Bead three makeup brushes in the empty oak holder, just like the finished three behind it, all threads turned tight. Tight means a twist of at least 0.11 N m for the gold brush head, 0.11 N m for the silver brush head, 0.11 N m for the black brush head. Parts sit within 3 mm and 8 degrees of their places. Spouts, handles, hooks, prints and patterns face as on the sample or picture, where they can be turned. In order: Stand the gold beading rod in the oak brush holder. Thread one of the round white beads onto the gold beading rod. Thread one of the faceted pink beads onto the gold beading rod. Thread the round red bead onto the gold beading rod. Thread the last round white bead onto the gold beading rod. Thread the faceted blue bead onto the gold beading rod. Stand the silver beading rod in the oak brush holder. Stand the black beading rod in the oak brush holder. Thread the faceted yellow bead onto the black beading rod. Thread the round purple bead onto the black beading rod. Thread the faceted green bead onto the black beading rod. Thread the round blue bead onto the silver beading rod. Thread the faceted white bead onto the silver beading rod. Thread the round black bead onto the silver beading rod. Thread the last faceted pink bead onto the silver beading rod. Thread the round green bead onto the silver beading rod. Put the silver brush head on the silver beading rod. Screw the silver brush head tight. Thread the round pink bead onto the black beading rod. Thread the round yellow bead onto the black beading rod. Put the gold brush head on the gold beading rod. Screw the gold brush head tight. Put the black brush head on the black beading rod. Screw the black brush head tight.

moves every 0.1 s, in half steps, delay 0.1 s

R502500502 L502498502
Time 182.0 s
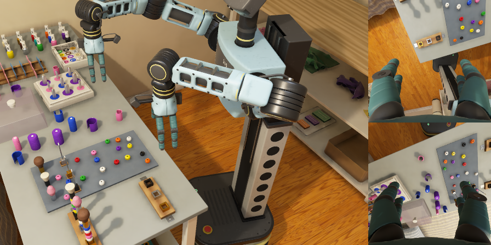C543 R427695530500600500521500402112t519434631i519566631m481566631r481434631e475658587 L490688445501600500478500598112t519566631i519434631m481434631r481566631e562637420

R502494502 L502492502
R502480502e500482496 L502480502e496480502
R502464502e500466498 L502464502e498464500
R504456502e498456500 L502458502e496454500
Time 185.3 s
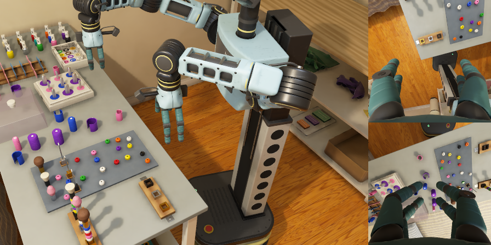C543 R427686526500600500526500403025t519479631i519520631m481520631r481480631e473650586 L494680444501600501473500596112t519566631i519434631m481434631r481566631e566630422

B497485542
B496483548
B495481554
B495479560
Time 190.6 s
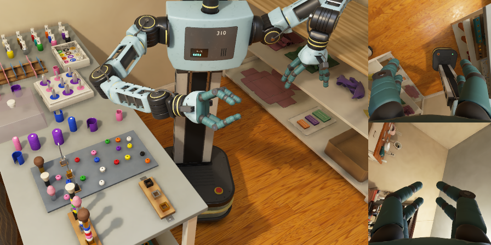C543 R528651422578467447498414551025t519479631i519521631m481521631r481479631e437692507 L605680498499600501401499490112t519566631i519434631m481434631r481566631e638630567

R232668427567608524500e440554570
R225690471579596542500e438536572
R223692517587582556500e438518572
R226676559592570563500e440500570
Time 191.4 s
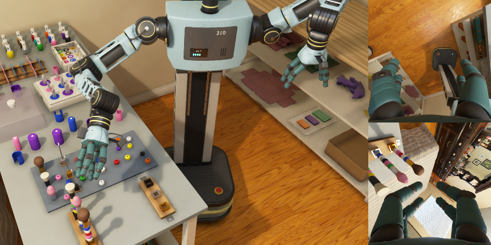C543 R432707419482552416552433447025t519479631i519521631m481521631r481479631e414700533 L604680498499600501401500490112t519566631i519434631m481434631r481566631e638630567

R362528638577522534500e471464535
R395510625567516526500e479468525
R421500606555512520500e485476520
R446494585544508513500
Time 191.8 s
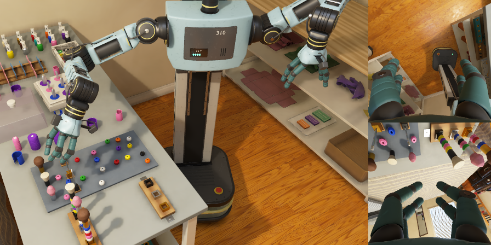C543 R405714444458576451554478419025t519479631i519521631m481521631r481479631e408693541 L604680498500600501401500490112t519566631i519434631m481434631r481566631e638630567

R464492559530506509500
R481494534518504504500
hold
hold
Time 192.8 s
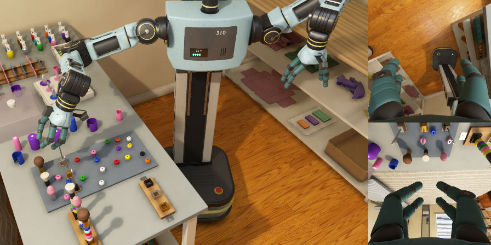C543 R397714456451582471551500414025t519479631i519521631m481521631r481479631e406690543 L604680498500600501401500490112t519566631i519434631m481434631r481566631e638630567

hold
hold
R510520512
R519544523
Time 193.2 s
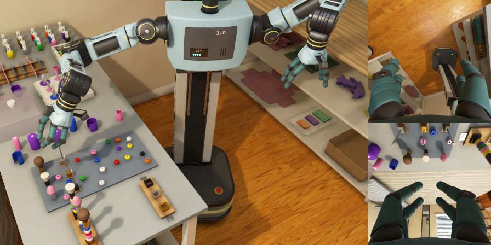C543 R397714456451582471551500414025t519479631i519521631m481521631r481479631e406689543 L604680498500600501401500490112t519566631i519434631m481434631r481566631e638630567

R529570533500500502500
R533588535
R533602535
R527606529
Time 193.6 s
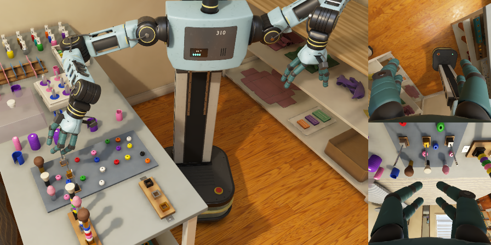C543 R402727461450581471551500414025t519479631i519521631m481521631r481479631e404687548 L604680498500600501401500490112t519566631i519434631m481434631r481566631e638630567

R521610523
R516608516
R510594512
R506574508
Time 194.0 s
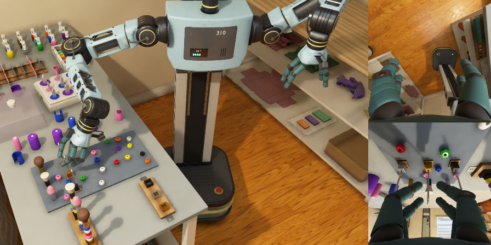C543 R406747464450582471551500414025t519479631i519521631m481521631r481479631e404691551 L604680498500600501401500490112t519566631i519434631m481434631r481566631e638630567

R504542504500498500500
hold
hold
hold
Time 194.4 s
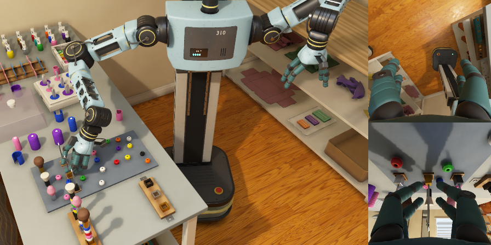C543 R406754465450582471551500414025t519479631i519521631m481521631r481479631e406696551 L604680498500600501401500490112t519566631i519434631m481434631r481566631e638630567

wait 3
R500498502
hold
hold
R490508498
R480516491
R474520489500502500500
R474518489t500505500i500495500m500495500r500505500
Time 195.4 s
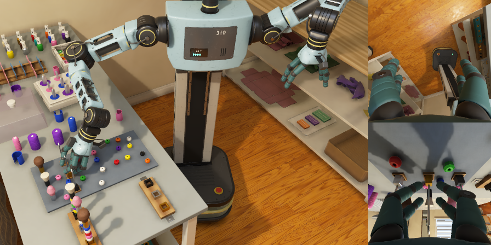C543 R405756464450582471551500414025t519479631i519521631m481521631r481479631e406697551 L604680498500600501401500490112t519566631i519434631m481434631r481566631e638630567

R484512494
Rt500505500i500495500m500495500r500505500
R500502502t500505500i500495500m500495500r500505500
Rt500501500i500499500m500499500r500501500
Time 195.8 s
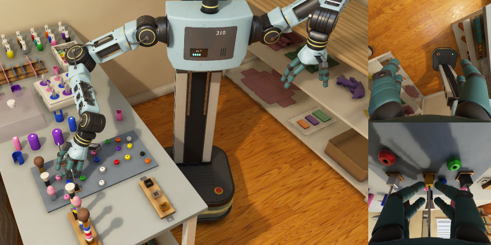C543 R401758462450582471551501414016t519484631i519516631m481516631r481484631e407699550 L604680498500600501401500490112t519566631i519434631m481434631r481566631e638630567

Rt500504499i500493498m500493498r500507498
Rt500507497i500487495m500488495r500512495
R500498502t500510496i500483493m500485493r500515493
R500494502
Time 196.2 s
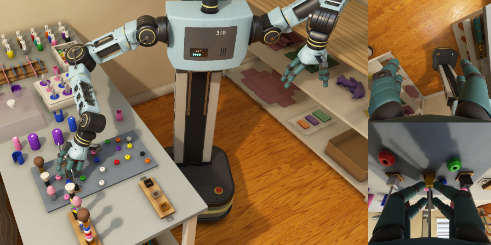C543 R401759463450582471551500414011t519486631i519514631m481509630r481491630e407699550 L604680498500600501401500490112t519566631i519434631m481434631r481566631e638630567

R504476504t500510496i500484493m500491496r500509496
R512456508
R541446523
R575450536
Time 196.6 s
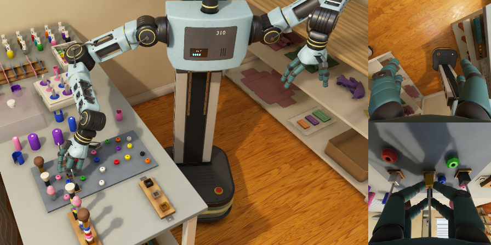C543 R402755463450582471551500414010t519487630i519513631m481506628r481494628e406697551 L604680498500600501401500490112t519566631i519434631m481434631r481566631e638630567

R601464525
R614478499
R619492467
R619500447
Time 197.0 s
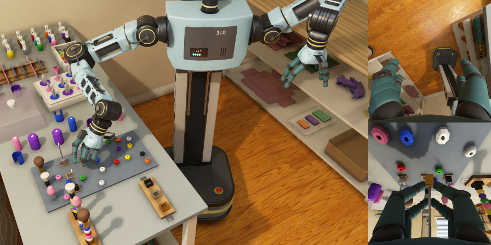C543 R415749467450582471551500414010t519487630i519513631m481506628r481494628e407699549 L604680499500600501401500490112t519566631i519434631m481434631r481566631e638630567

R620502439
R620502437
R618502439498498500500
R616502439
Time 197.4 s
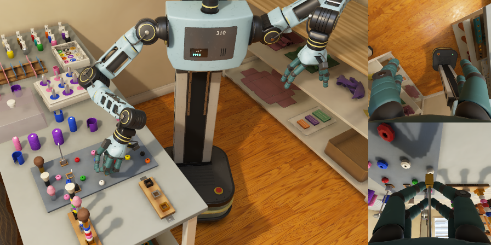C543 R438749456450582472550501414010t519487630i519513631m481506628r481494628e422714534 L604680498500600501400500490112t519566631i519434631m481434631r481566631e638630567

R616502439
R616504437
R616504437
R614504439
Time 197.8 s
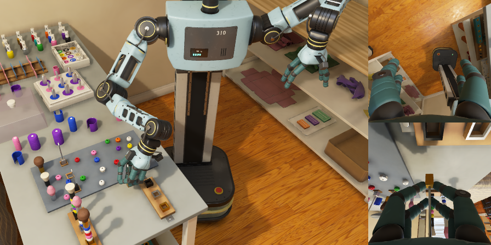C543 R459750444450582471551501414010t519487630i519513631m481506628r481494628e441718520 L604680498500600501401500490112t519566631i519434631m481434631r481566631e638630567

R610504441
R602504445
R583504456
R561504468
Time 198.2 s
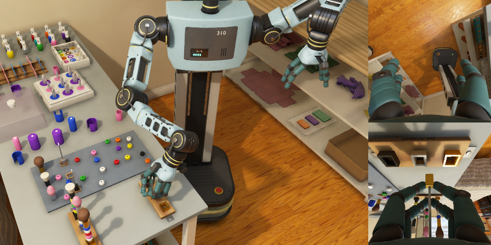C543 R480750433450581471551501414010t519487630i519513631m481506628r481494628e461714509 L605680498500600501401500490112t519566631i519434631m481434631r481566631e638630567

R532504483
hold
hold
R496500502
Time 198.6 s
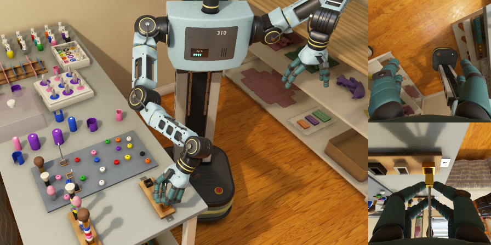C543 R488751428450581471551501414010t519487630i519513631m481506628r481494628e470711506 L605680498500600501401500490112t519566631i519434631m481434631r481566631e638630567

hold
hold
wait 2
R496502502
hold
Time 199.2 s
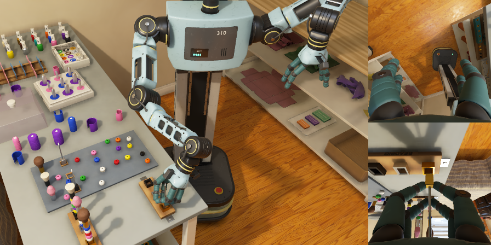C543 R488751428450582471551500414010t519487630i519513631m481506628r481494628e470711506 L605680498500600501401500490112t519566631i519434631m481434631r481566631e638630567

hold
hold
R498510506500498498500
R498520506500498496500
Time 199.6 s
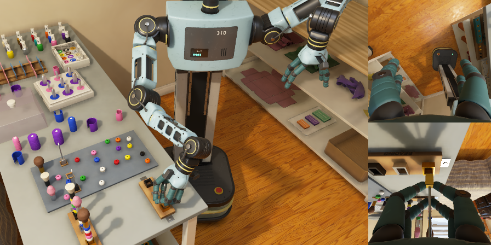C543 R488751428450582471551500414010t519487630i519513631m481506628r481494628e469711506 L605680498500600501401500490112t519566631i519434631m481434631r481566631e638630567

R498528506
R498528504t500507497i500488495m500494497r500506497
R498522504t500503499i500496498m500498499r500502499
R500512502t500499500i500501500m500501500r500499500
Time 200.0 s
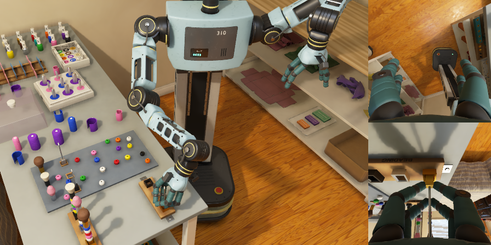C543 R487756429452582470552500414010t519487630i519513631m481506628r481494628e469713507 L605680498500600501401500490112t519566631i519434631m481434631r481566631e638630567

Rt500497500i500503500m500503500r500497500
Rt500495500i500504500m500505500r500495500
Rt500492500i500507499m500510501r500490501
Rt500495500i500505500m500510502r500490502
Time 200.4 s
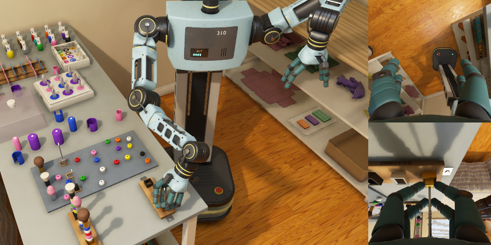C543 R488757429452582470552500415018t519483630i519517631m481510628r481490628e469713508 L605680498500600501401500490112t519566631i519434631m481434631r481566631e638630567

Rm500508502r500492502
R500498504m500506502r500494502
R516492512i500501500
R533484525t500500501
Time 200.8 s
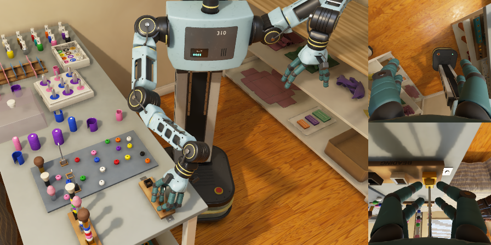C543 R488757429452582470552499415026t519479630i519521631m481520631r481480631e469713508 L605680498500600501401500490112t519566631i519434631m481434631r481566631e638630567

R557476542
R567470556500502500500m500501500r500499500
R548474569500512500500
R518482575500520498500
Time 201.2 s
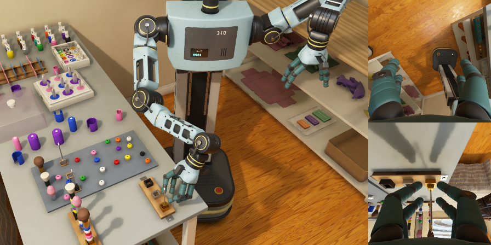C543 R498753436452582470551499414027t519479631i519521631m481521631r481479631e472714509 L605680498500600501401500490112t519566631i519434631m481434631r481566631e638630567

R492492564500524498500e484516512
R485494546500520498500e447462475
R471502541502520500500e429434458
R461506541504522500500e431442468
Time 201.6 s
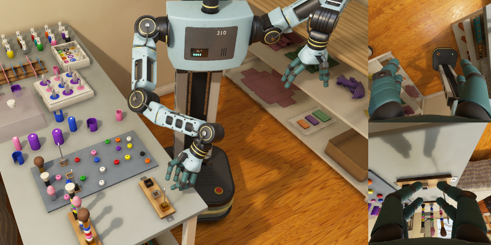C543 R499751447450583475541497409027t519479631i519521631m481521631r481479631e469716510 L605680498500600501401500490112t519566631i519434631m481434631r481566631e638630567

R455508547504524498500e440458482
R450504561502532496500e434456488
R440504578502538496500e424448492
R432506590502544496500e418450502
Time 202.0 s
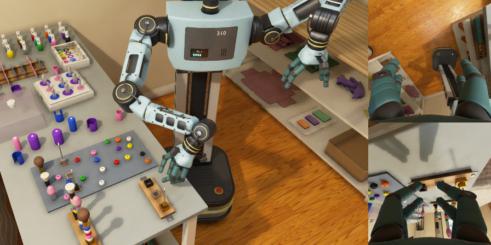C543 R491752456447583484526498403027t519479631i519522631m481521631r481479631e456706505 L605680498499600501401500490112t519566631i519434631m481434631r481566631e638630567

R427508592502546496500e422460512
R427508592502546496500e425468518
R430506590504546496500e427466522
R431506592504546498500e429460524
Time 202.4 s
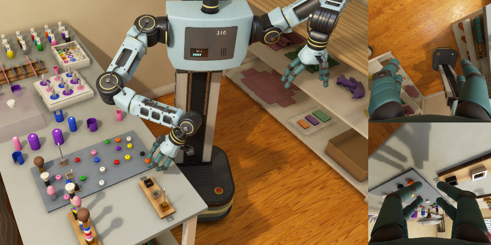C543 R479754473446584498500497400027t519479631i519522631m481521631r481479631e442699507 L604680498499600501401500490112t519566631i519434631m481434631r481566631e638630567

R431506592502546498500e429452528
R431506592502546498500e431446532
R431506592502546496500e431460544
R431506592502546496500e430474556
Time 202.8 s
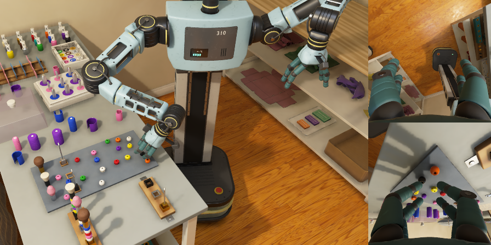C543 R467755489449585512473498404027t519479631i519522631m481521631r481479631e429691512 L604680498499600501401500490112t519566631i519434631m481434631r481566631e638630567

R433508592502546496500
R434506590502544498500
R440506582502542498500
R450504569502534498500
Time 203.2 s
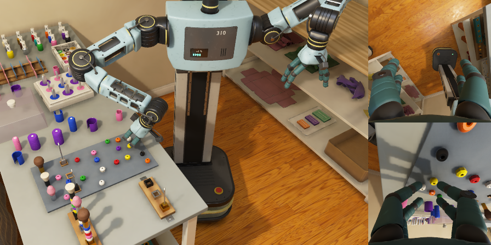C543 R455756505456586525449499414027t519479631i519522631m481521631r481479631e416687524 L604680498500600501401500490112t519566631i519434631m481434631r481566631e638630567

R465504549502524498500
R481500528502514500500
R494500512
hold
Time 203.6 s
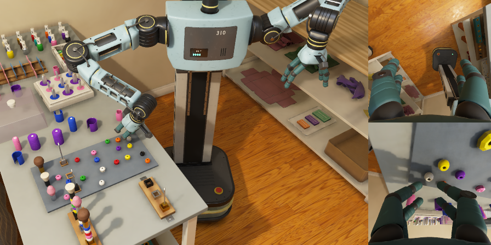C543 R450757513461586532437500422027t519479631i519522631m481521631r481479631e409685533 L604680498500600501401500490112t519566631i519434631m481434631r481566631e638630567

R500500502500500500500
hold
R500502502
R500512502
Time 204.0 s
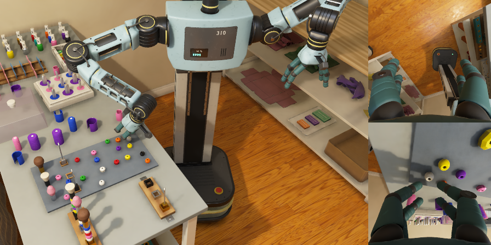C543 R450757514461586532437500422027t519479631i519522631m481521631r481479631e409685534 L604680498500600501401500490112t519566631i519434631m481434631r481566631e638630567

R500520504
R500524504
R500522504t500506500i500495500m500495500r500505500
R500516502
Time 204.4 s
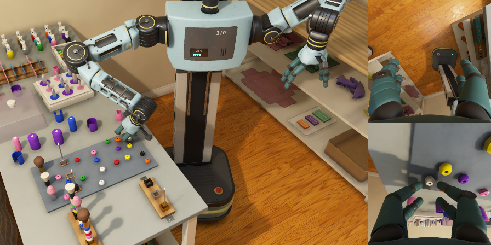C543 R450761514461586532437500422026t519479631i519521631m481521631r481479631e410686533 L604680498500600501401500490112t519566631i519434631m481434631r481566631e638630567

R500508502t500506499m500495500r500505500
Rt500503500i500496500m500496500r500504500
Rt500505499i500495499m500495499r500505499
Rt500507498i500490497m500492497r500508497
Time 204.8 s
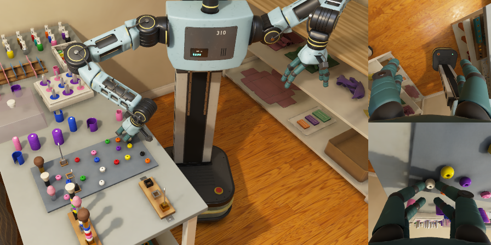C543 R450762514461586532437500422017t518485631i519518631m481515631r481485631e410687533 L604680499500600501401500490112t519566631i519434631m481434631r481566631e638630567

Rt500507497m500492496r500508496
Rt500507498i500490497m500494498r500506498
R500496500500498500500i500489497m500496499r500504499
R502478494500492500500
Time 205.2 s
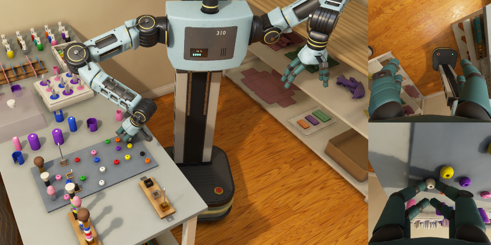C543 R450762514461586532437500422014t518487631i519517631m481508628r481492628e410687533 L604680498500600501401500490112t519566631i519434631m481434631r481566631e638630567

R509462478500486500500i500490497m500499500r500501500
R523456449500478500500t500504499i500493498m500503501r500497501
R536458421500474500500t500503499i500494498m500504501r500496501
R547462401500470500500m500503501r500497501e554500425
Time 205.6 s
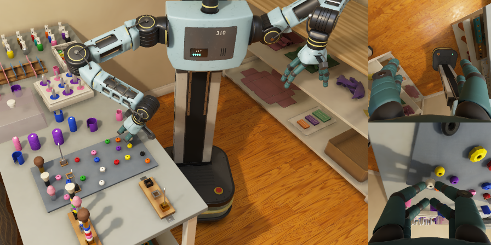C543 R452756508458586528445500417014t518486631i519517631m481508629r481492629e411686531 L604680499500600501401500490112t519566631i519434631m481434631r481566631e638630567

R549462393500468500500e560492424
R551462393500468500500t500505498i500493498m500499500r500501500e562476426
R549462393498468500500i500492497e568462428
R549462393498468500500t500506498i500491497m500497499r500503499e574458432
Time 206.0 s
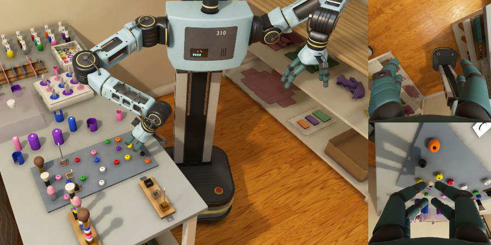C543 R461750488454586520462501408014t518486631i519517631m481510629r481490629e421685517 L604680498500600501401500490112t519566631i519434631m481434631r481566631e638630567

R549462393498468500500i500490496m500497499r500503499e570466444
R549462391498468500500t500507498i500489496m500497499r500503499e573478450
R549464391498466500500e577482454
R549462393498466500500t500507497
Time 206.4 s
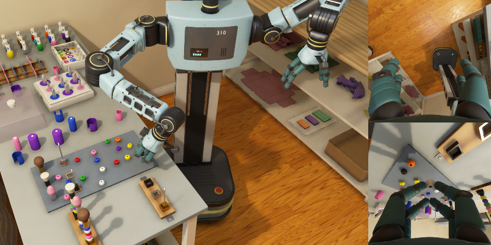C543 R469743468451586511480501402014t518486631i519516631m481507628r481493628e434679506 L604680498500600501401500490112t519566631i519434631m481434631r481566631e638630567

R549462393498468500500
R549462393498468500500
R549464393496468500500
R547466397496468498500
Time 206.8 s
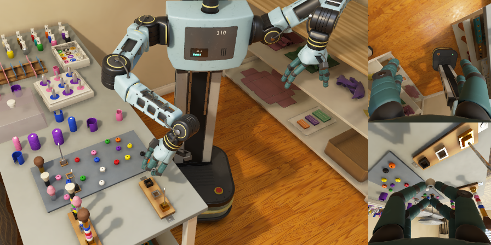C543 R478736448449586502500502400013t518487631i519516631m481507628r481493628e448676499 L604680498500600501401500490112t519566631i519434631m481434631r481566631e638630567

R543468407496470498500
R532474429498476500500
R521482451498482500500
R509490474
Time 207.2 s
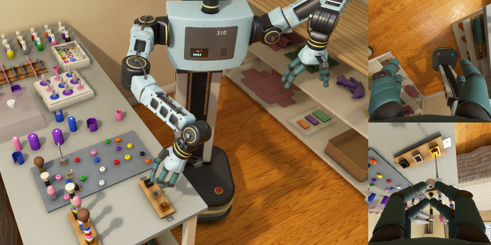C543 R486731433450586493516502401013t518487631i519516631m481507628r481493628e464675496 L605680498500600501401500490112t519566631i519434631m481434631r481566631e638630567

R502496490
Rt500504498i500492497m500501500r500499500
Rt500503499i500494498m500504501r500496501
R498500502498500500500
